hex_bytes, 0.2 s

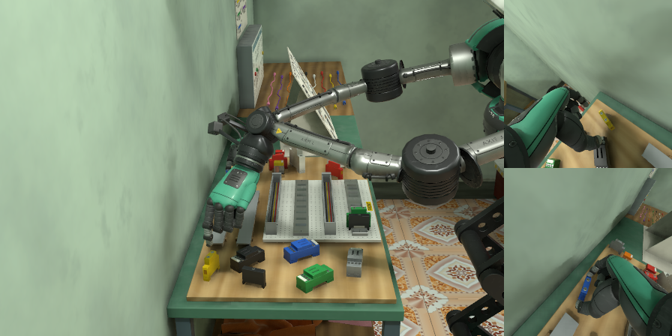R -89 618 1472, -37 93 -7, -17 0 99, 33, tips 15 13 124, 15 79 125, 6 44 73, -10 40 66, -22 39 59. L -86 552 1035, -15 98 10, 50 -1 86, 43, tips 15 -7 124, 15 -86 126, 6 -43 74, -10 -40 66, -21 -39 60. Base. Camera 664, -2 38 93, 100 5 0

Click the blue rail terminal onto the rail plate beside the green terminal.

800800800800800800D337FF8927E780D76A7DA8008007F38007F37F380D8007F38A47AF8DB83883E6C98B9800800800800800800800800800800800800800800800800800800
